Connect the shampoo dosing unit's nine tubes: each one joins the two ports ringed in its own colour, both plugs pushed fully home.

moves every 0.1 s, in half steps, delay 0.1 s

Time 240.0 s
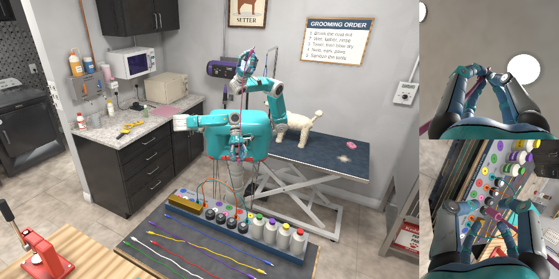C529 R536684520507580441436458436044t500471623i529500623m500529623r471500623e461648558 L544550515516419444599511513002t500501622i514500622m500485622r493500623e589609591

R501496503
hold
Rt500503500i496500500m500496500r504500500
R499496502t500504500i495500500r505500500
R497496501i495500500m500496500r505500500
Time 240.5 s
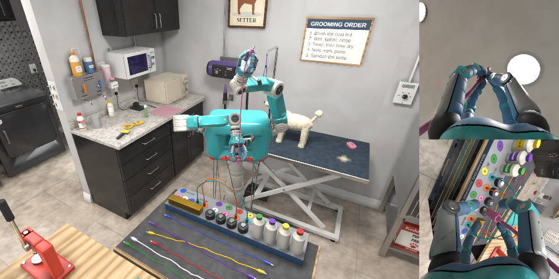C529 R536684520507580441436458436042t500472623i527500623m500527623r473500623e461648558 L544550515516419444599511513002t500501622i514500622m500485622r493500623e589609591

Rt500504500i495500500m500495500r505500500
R499496502t500504500i495500500r505500500
Ri495500500m500495500r505500500
Rt500504500i495500500m500495500r505500500
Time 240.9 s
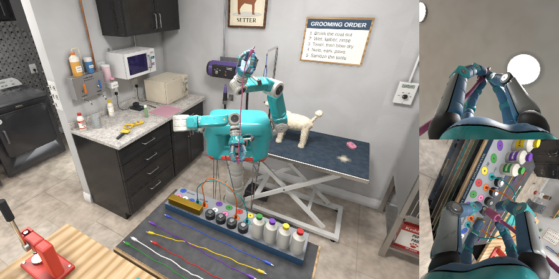C529 R536683520507580441436458436032t500477623i522500623m500523623r478500623e461648558 L544550515516419444599511513002t500501622i514500622m500485622r493500623e589609591

Rt500504500i495500500m500495500r505500500
R501498503i495500500m500495500r505500500
Rt500504500i495500500m500495500r505500500
Rt500504501i494500500m500497500r505500500
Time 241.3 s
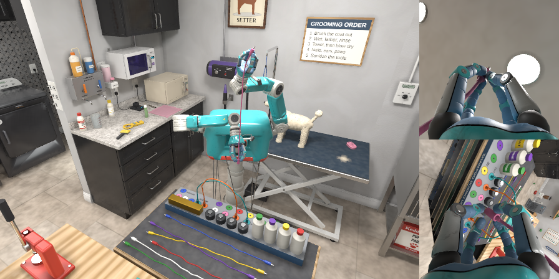C529 R536683520507580441436458436023t500481623i517500623m500518623r484500623e461648558 L544550515516419444599511513002t500501622i514500622m500485622r493500623e589609591

Rt500504501i500500499m500501500r505500500
Rt500504500m500501499r506500499
Rt500506500i501500499r506500500
Rt500506500r505500500
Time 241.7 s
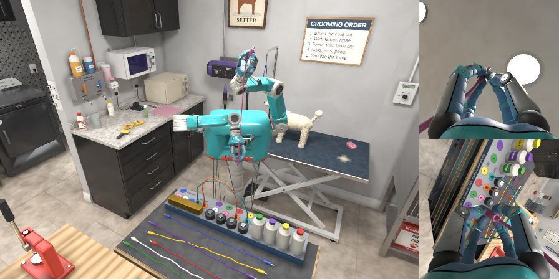C529 R536683520507580441436458436019t500486623i516500623m500518623r489500623e461648558 L544550515516419444599511513002t500501622i514500622m500485622r493500623e589609591

Rt500505500r505500500
Rt500506500
Rt500506500r501500499
Rt500504499i498500499m500499500r503500498
